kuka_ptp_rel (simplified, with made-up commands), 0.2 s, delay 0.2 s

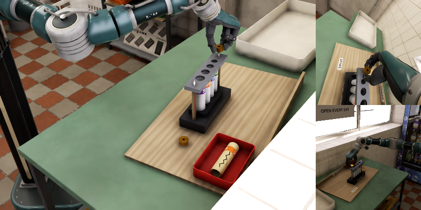R joints 80 46 -69 69 87 -65 -15, 689 -242 191, -1 -1 -100, 83 55 -2, 20, tips 15 29 124, 24 64 125, 7 64 125, -10 42 56, -22 42 51. Torso joints 694. Base. Camera 530 -1220 748, -3 79 -61, 100 -1 -5

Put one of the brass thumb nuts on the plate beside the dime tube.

PTP_REL {A1 -0.48, A2 -0.03, A3 0.01, A4 -0.05, A5 -0.12, A6 0.44, A7 -0.13}
GRIP(5.6)
